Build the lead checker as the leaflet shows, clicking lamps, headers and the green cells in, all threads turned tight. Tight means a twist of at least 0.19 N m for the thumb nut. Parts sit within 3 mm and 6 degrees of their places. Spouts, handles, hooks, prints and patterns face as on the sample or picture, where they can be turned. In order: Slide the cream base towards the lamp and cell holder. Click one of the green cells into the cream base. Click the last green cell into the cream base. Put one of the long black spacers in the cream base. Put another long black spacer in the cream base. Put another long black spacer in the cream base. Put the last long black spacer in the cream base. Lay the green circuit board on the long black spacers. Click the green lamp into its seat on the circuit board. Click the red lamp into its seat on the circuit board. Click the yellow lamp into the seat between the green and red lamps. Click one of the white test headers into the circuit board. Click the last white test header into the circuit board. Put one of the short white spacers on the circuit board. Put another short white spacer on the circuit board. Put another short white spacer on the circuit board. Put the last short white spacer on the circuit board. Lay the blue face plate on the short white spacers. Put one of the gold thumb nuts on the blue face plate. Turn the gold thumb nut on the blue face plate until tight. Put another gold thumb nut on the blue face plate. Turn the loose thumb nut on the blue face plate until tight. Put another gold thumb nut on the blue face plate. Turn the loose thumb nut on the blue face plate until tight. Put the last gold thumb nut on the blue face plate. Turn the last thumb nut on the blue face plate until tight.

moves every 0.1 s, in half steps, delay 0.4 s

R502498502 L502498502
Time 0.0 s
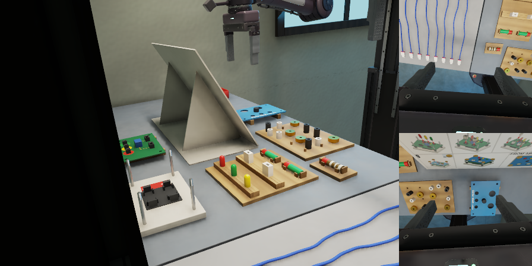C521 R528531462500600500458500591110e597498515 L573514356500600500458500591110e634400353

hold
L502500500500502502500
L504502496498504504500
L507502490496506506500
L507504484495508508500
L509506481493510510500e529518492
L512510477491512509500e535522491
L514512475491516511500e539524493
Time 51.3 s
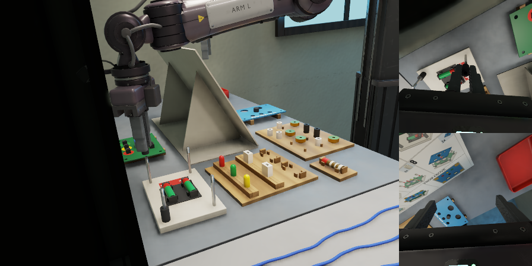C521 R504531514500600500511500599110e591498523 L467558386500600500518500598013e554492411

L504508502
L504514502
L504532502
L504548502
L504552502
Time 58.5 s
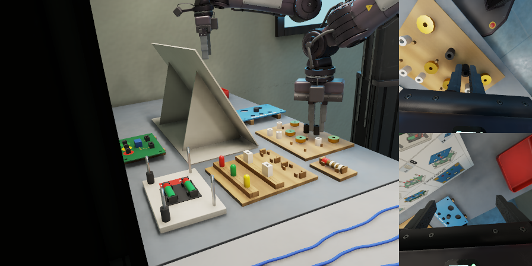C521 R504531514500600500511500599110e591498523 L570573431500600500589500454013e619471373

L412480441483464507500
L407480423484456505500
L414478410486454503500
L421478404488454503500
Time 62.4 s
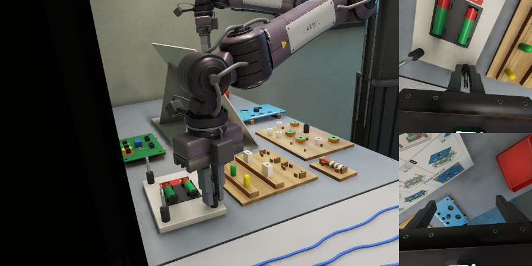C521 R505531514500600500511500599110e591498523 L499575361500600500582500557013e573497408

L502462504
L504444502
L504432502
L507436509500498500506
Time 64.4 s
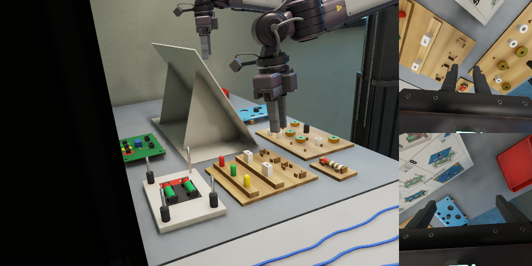C521 R505531514500600500511500599110e591498523 L542564411508599492561501579027e625487414

L550506556498492498500
L530504534500494498500
L511502515
hold
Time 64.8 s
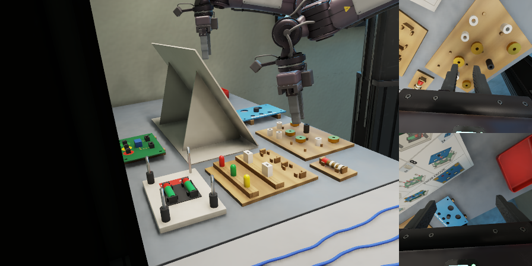C521 R504531514500600500511500599110e591498523 L560567431513599492551500586027e627481397

L502498502
hold
hold
L500516500
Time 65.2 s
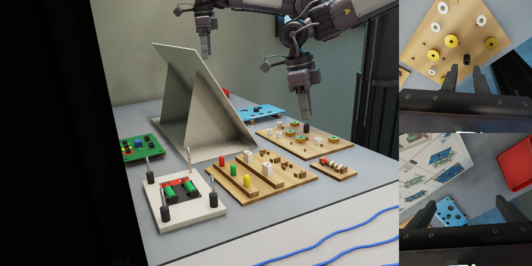C521 R504531514500600500511500599110e591498523 L567568439515598491546501589027e624481392

L500532502500500500495
L500538504
L502534502e502510528
L502520500e505504520
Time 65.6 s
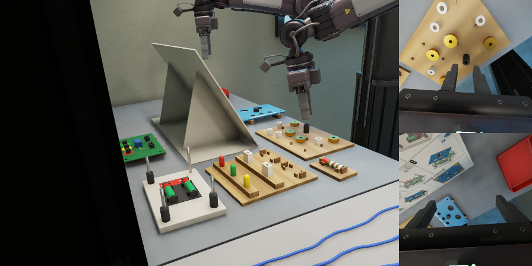C521 R504531514500600500511500599110e591498523 L567568440515598492547500589027e624481392

Le502500506
hold
L502498500500500500478
hold
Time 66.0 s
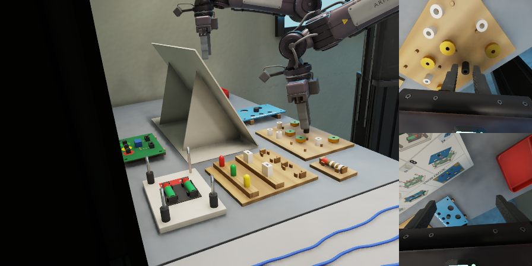C521 R504531514500600500511500599110e591498523 L567576440515598492547500589027e624483398

hold
hold
hold
hold
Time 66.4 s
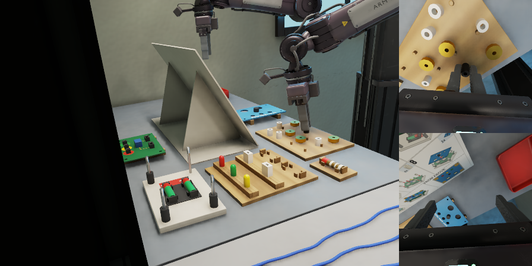C521 R505531514500600500511500599110e591498523 L567577440515598492546500589013e624483398

L502476500
L502454500
L500452498500504500500
L493458491500510500500
L470470472500526500500
L446480448500542500500
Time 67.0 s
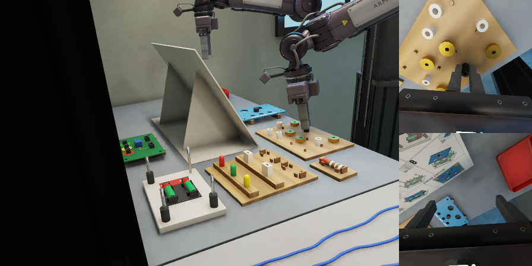C521 R504531514500600500511500599110e591498523 L567574440515598492546500589013e625483397

L427484427500558500500
L416486414500568500500
L415484408500572500500
L417480406500576502500
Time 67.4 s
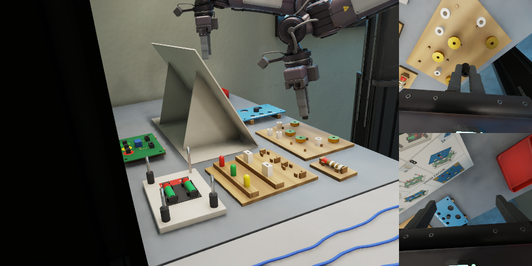C521 R505531514500600500511500599110e591498523 L563566437514599490555500583013e623481392

L415478406500580502500
L415478408498582502500
L410476413498584502500
L403478423500588500500
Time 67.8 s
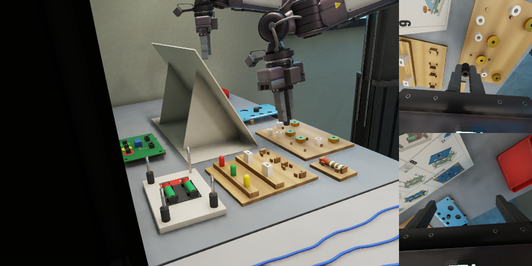C521 R504531514500600500511500599110e591498523 L545562419509599485588499547013e623484398

L394482438500592500500
L389486458498596502500
L387494486498594502500
L393502508500588500500e398508472
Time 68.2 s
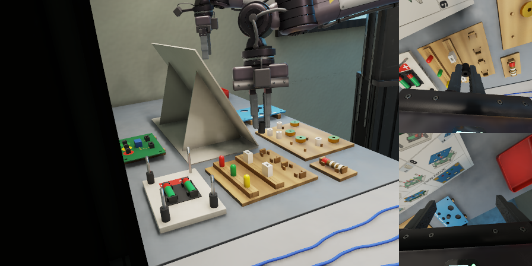C521 R505531514500600500511500599110e591498523 L526558399497599483599500487013e616491407

L418510520500568500500e422500474
L448512520500546502500
L479506515500522502500
hold
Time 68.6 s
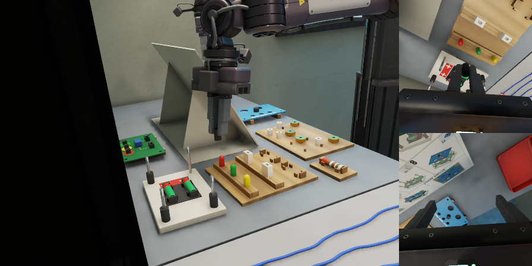C521 R504531514500600500511500599110e591498523 L501555389487598488566500425013e593497408

L504498502500500500500
hold
L502500502500500500500
L502502502500502500500
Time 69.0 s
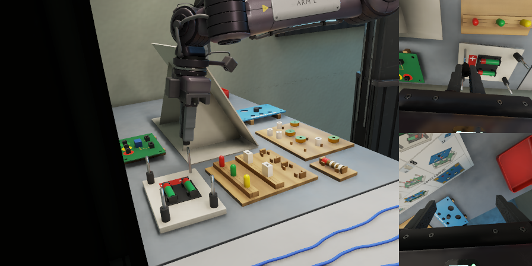C521 R504532514500600500511500599110e591498523 L488558393484598494534500406013e582497403

L504504502
L504508502500502500500
L504516502
L504532502
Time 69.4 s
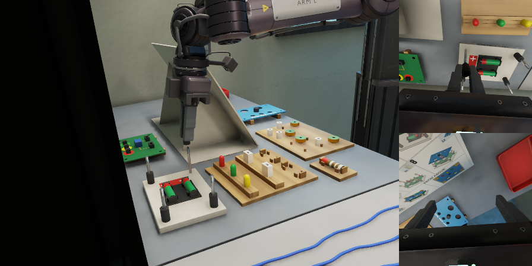C521 R505531514500600500511500599110e591498523 L488558393484598494534500406013e581497403

L502548502
L502552502
L502548500
L502538502
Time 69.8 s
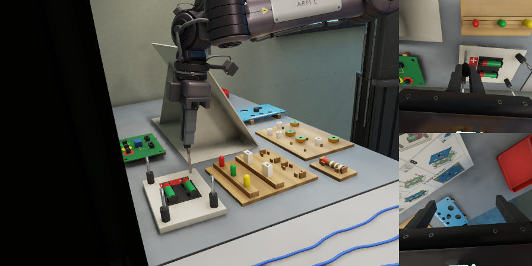C521 R504531514500600500511500599110e591498523 L488560393484599494532500405013e582496401

L502526502
L502512502
hold
hold
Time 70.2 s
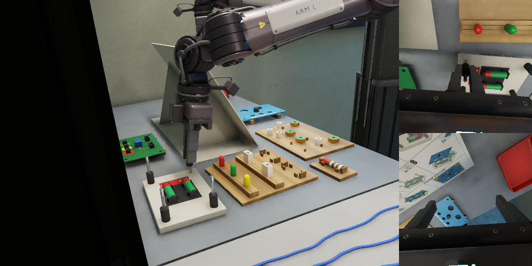C521 R504531514500600500511500599110e591498523 L488572393484599494532500405013e581495395

hold
L502502502500500500510
L502502502500500500508
hold
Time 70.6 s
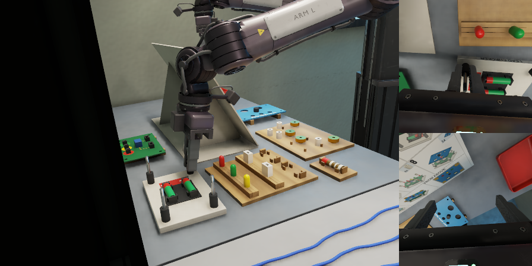C521 R505531514500600500511500599110e591498523 L488575393484598494533500405013e580494394

hold
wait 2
L504492500
L504472500e505506512
L502448502500498500506
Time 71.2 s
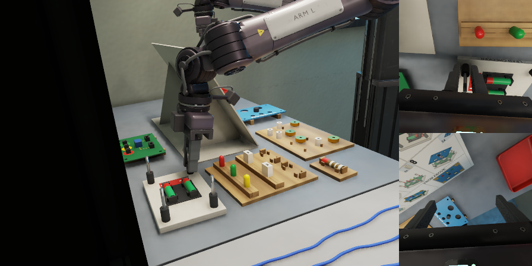C521 R504531514500600500511500599110e591498523 L488576393484599494533500405021e580494394

L502430504500492500500
L498420502500482500500
L482420497500454500500
L464426497500424500500
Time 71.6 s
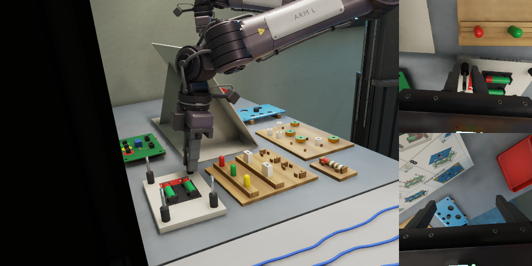C521 R504531514500600500511500599110e591498523 L488573393484599494533500405021e581495395

L447444518502410496500
L435464541502408496500
L440484558502406496500
L451498567504402498500
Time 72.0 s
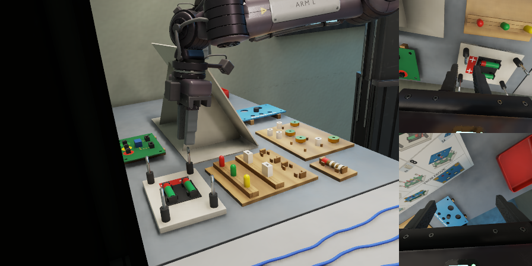C521 R505531514500600500511500599110e591498523 L486557393485598492549500413027e580497404

L461506569504400500500
L469510566502400500500
L474514558502400502500
L476518554502400502500
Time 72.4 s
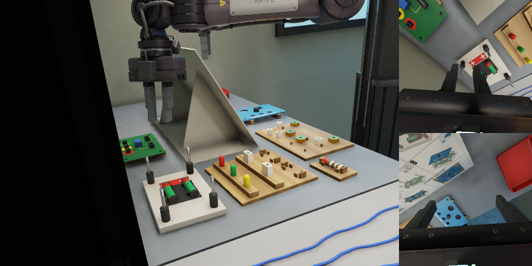C521 R504532514500600500511500599110e591498523 L473549400496599487594500466027e565496410

L478518549500402502500
L481518545500402502500
L483520539502400502500
L485520535502400504500
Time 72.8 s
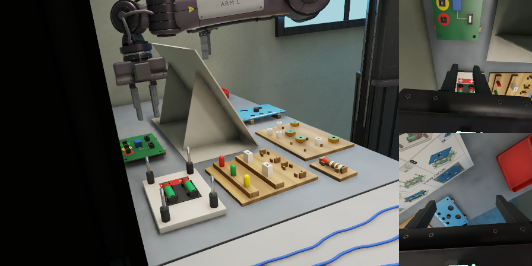C521 R505531514500600500511500599110e591498523 L465552415505599490591499541027e553492415

L486520531500400504500e461468541
L486518529498400502500
L488518525498402502500
L488518521498402504500
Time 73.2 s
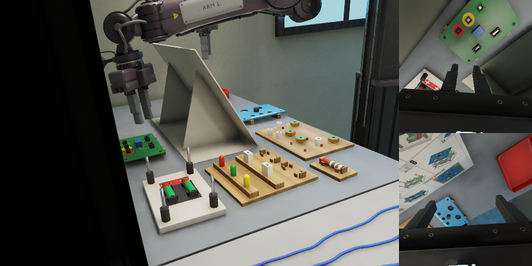C521 R504531514500600500511500599110e591498523 L460556424510599497538499593027e545488423

L489516517498400504500
L491514515496400504500
L491514511494402504500
L491514509494402502500
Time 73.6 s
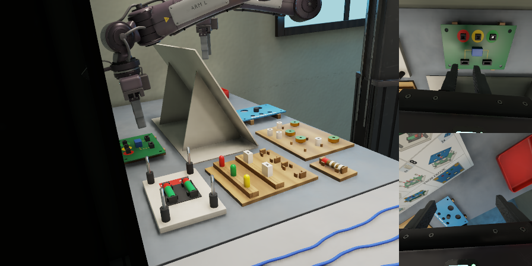C521 R504531514500600500511500599110e591498523 L457561431508600503462500593027e537481431

L491512507494402502500
L492510503494408502500
L496506500496428502500e479478486
L500502500498450500500e493494489
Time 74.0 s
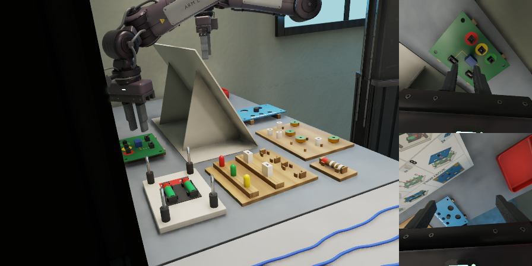C521 R504531514500600500511500599110e591498523 L454565434502600504409500541027e532475436

L504500498498474500500
hold
hold
hold
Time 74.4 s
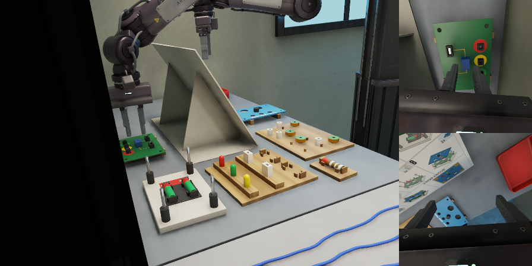C521 R504532514500600500511500599110e591498523 L451568435500600501403500476027e525468435

hold
hold
L506494500
L508492499
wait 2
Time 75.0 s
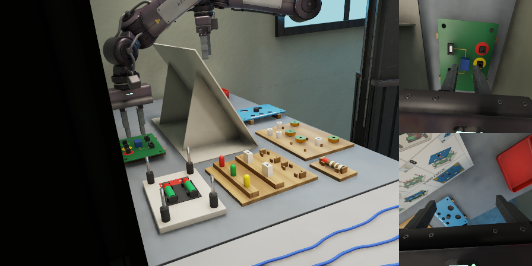C521 R504531514500600500511500599110e591498523 L451569435500600500406500465027e525468435

L506496500
hold
L506502500
L504514500e489492483
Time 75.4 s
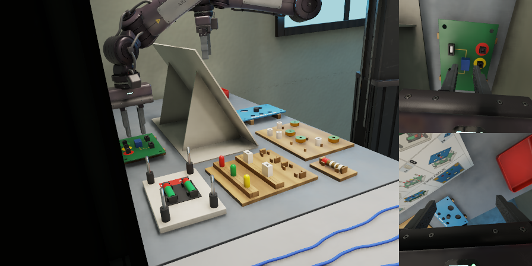C521 R504531514500600500511500599110e591498523 L452568435500600500406500465027e526469436

L502526498500500500497e486490473
L502530498e486490469
L506526498e492494473
L510514499
hold
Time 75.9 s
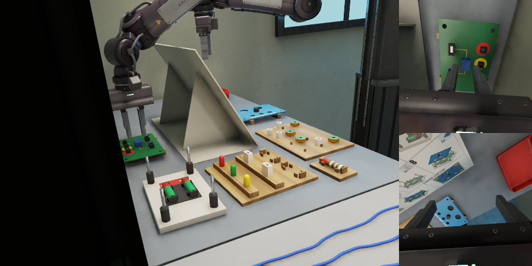C521 R505532514500600500511500599110e591498523 L451570435500600500406500465027e525468434

hold
L506494500500500500476
hold
hold
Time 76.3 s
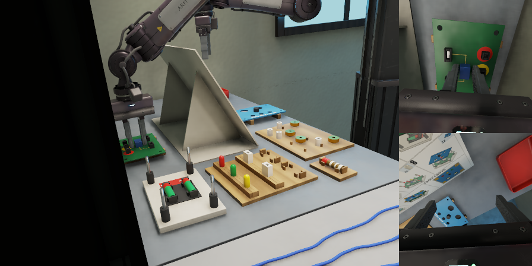C521 R504531514500600500511500599110e591498523 L451576435501600500406501465024e524467429

hold
hold
hold
L504472500500500502500e515514521
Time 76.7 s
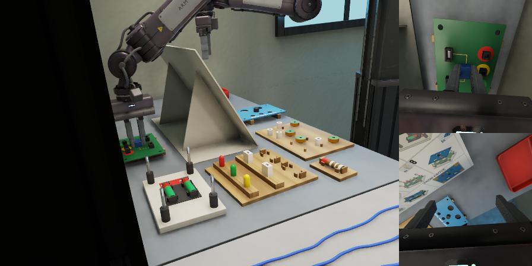C521 R505531514500600500511500599110e591498523 L451576435501600500406501465017e524467429

L506450498e533532539
L519436491498496498500e543542537
L526432480498494498500e542540523
L542434453500488500500e546542503
L558442426500484500500e551546482
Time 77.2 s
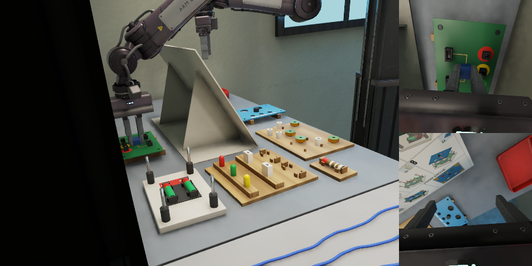C521 R504531514500600500511500599110e591498523 L451573435500600501406500465017e525469431

L567456411500482500500e549546461
L567466405500480498500e542540447
L566472399500478498500e541534435
L564476396500480498500e545528427
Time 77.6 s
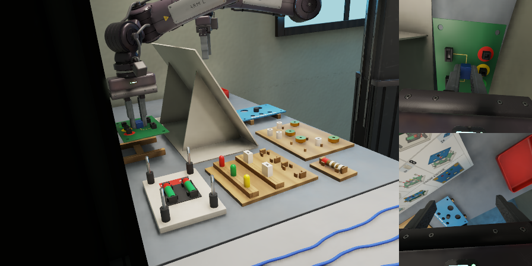C521 R504531514500600500511500599110e591498523 L457560427500600500409500458017e537480436

L566484397500488500500e549524433
L567496401500502500500
L573512413500520500500
L574522425498536500500
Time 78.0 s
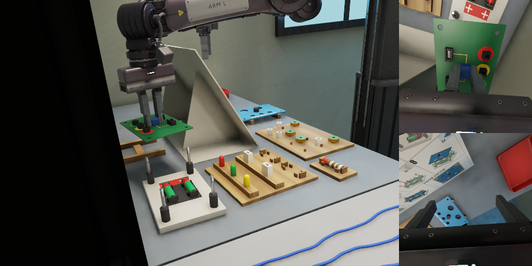C521 R504531514500600500511500599110e591498523 L471553405500600500417500445017e548490425

L558526448498536500500
L536522469500528500500
L519512487500516500500
L506504496
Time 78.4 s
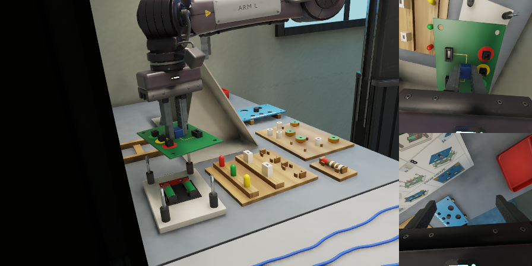C521 R504531514500600500511500599110e591498523 L486554384500600501413500451017e560495414

L502498500
hold
hold
hold
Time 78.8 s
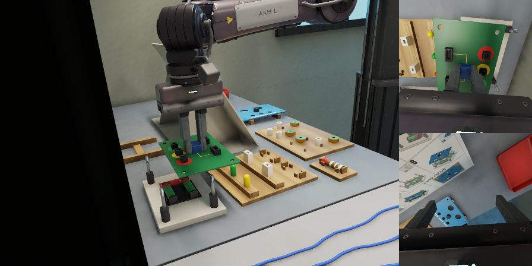C521 R504531514500600500511500599110e591498523 L493558378500600500405500468017e567497416

L500498504
hold
L500498504
hold
hold
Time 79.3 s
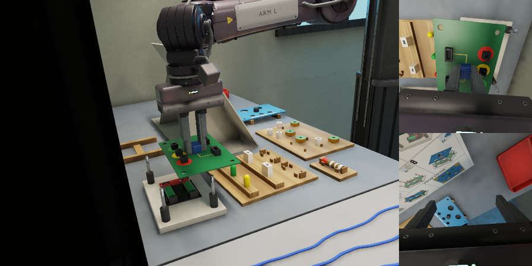C521 R504531514500600500511500599110e591498523 L493558378500600500405500467017e567497416

hold
L483496491
L463498481
L459504479500500498500
L467510484
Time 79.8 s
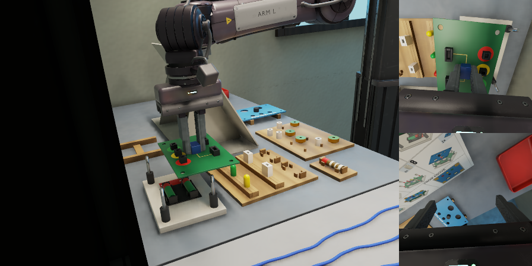C521 R504531514500600500511500599110e591498523 L492558378500600500405500467017e566497417

L482508493
L498504500
L504506502
L504512502
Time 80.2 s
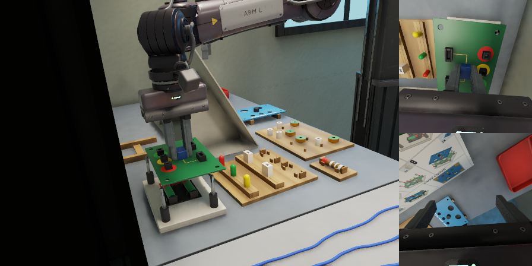C521 R504532514500600500511500599110e591498523 L485560374501600501405502467017e559494415

L502526502
L500538502
L502538502
L504528502
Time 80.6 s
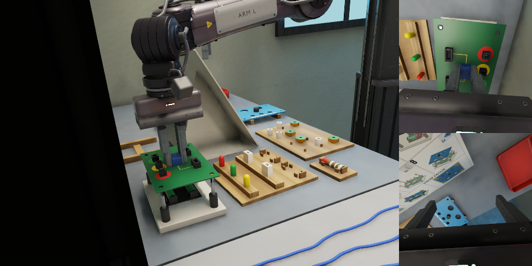C521 R505531514500600500511500599110e591498523 L483562374501600501405501467017e555493416

L504512502
hold
hold
hold
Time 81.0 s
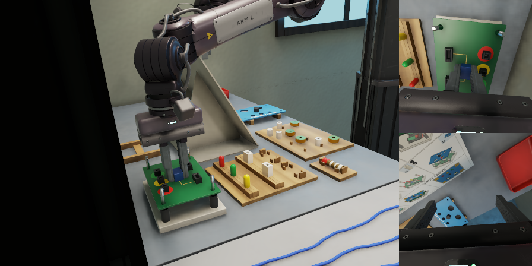C521 R504532514500600500511500599110e591498523 L483570374501600501405501467017e553492418

L502500502500500500510
L502500502500500500506
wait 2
L502496500
L502478500
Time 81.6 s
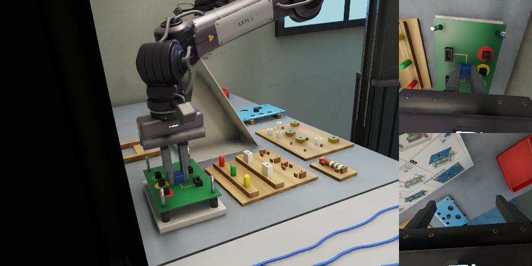C521 R504531514500600500511500599110e591498523 L483571374501600500405501467017e552492419

L502456500
L504442500498504500500
L508440505500512500500
L525454512500536500500
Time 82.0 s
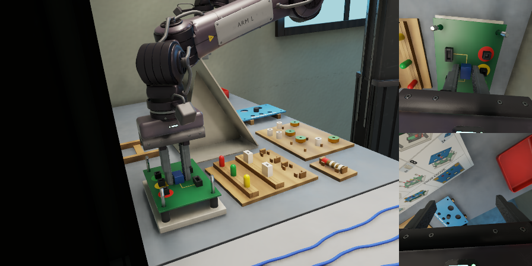C521 R504532514500600500511500599110e591498523 L483571374501600500405501467023e552492419

L545472519500562500500
L560490524500580500500
L570502529502588500500
L570514531502590500500
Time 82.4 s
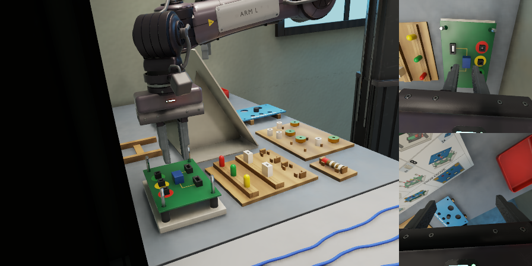C521 R504531514500600500511500599110e591498523 L484559374500600500403500475023e557494416

L566524529500590500500
L558536524500590500500
L549542520500584500500
L533536514500562500500
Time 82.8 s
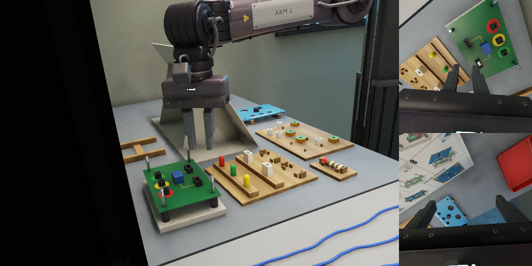C521 R505531514500600500511500599110e591498523 L498558379500600500407500535023e574498416

L520526507500540500500
L510514505500522500500
hold
hold
